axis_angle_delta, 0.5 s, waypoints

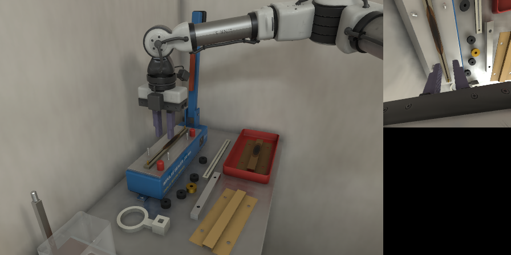R 806 40 136, 0 0 -100, -93 -38 0, 23. Base. Camera 345 405 428, 64 -64 -43, -71 -71 0

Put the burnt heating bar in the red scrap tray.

position: 2.6 -3.1 -2.2; rotation: -0.81 -0.55 -0.22 0.2
base: 0.0 0.0 0.0
